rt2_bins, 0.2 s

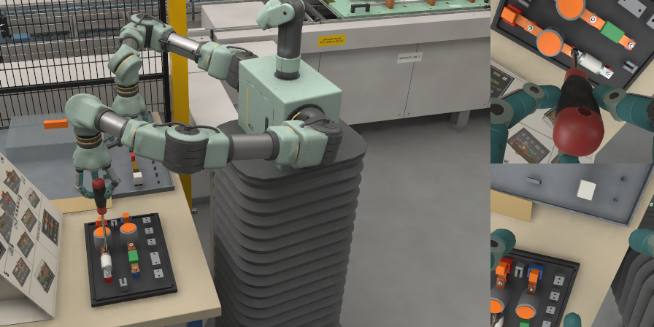R 397 -256 1079, 0 0 -100, -91 42 0, 103, tips 0 -60 146, 52 30 147, -51 30 147. L 563 -1 1099, -1 0 -100, -78 62 0, 24, tips 0 27 146, 18 -8 147, -10 -10 144. Base. Camera 777 1275 2027, -37 -75 -56, -90 43 3

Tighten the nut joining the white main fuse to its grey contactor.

0 128 128 128 128 128 128 69 128 128 128 128 128 128 128 128 128 129 127 128 128 128 128 238 128 128 128 128 128 128 128 128 128 128 128 128
